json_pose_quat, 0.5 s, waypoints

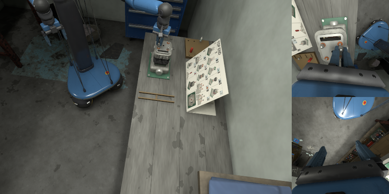R 218 -222 192, 10 0 -99, 0 100 0, 94. L 627 270 231, 1 0 -100, -87 -50 -1, 13. Base. Camera 1225 -406 1046, -35 37 -86, 63 78 8
{"right": {"position": [0.218, -0.222, 0.192], "rotation": [0.051, 0.000, 0.999, 0.000], "gripper": 0.094}, "left": {"position": [0.627, 0.270, 0.231], "rotation": [0.002, -0.866, 0.500, -0.002], "gripper": 0.013}, "base": [0.000, 0.000, 0.000]}

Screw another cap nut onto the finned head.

{"left": {"position": [0.631, 0.271, 0.217], "rotation": [0.000, -0.866, 0.500, 0.002], "gripper": 0.000}}
